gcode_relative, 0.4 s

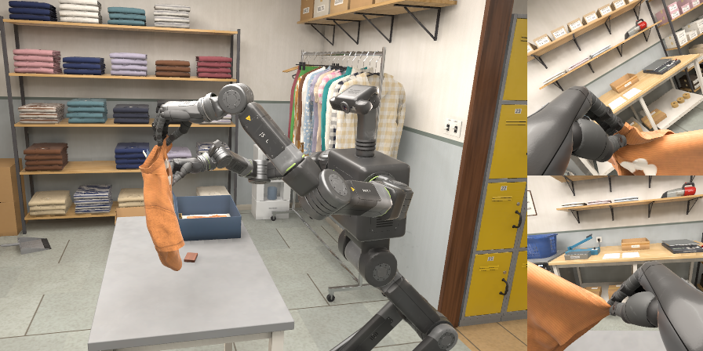R 643 -125 298, 45 64 -62, 89 -26 38, 0, tips 10 48 123, 17 54 126, 6 46 63, -10 43 56, -22 41 51. L 664 197 512, 40 -35 -85, -84 23 -49, 0, tips 15 -36 124, 22 -51 126, 4 -51 127, -12 -47 122, -27 -49 110. Base. Camera 683 1308 713, -23 -94 -26, -97 23 4

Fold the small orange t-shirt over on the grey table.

T1 G91 G1 X12.5 Y-9.7 Z38.1 A-7.7 B-0.3 C2.7 S0.0
T2 G91 G1 X8.8 Y24.2 Z-28.7 A-2.2 B1.4 C-0.9 S0.0
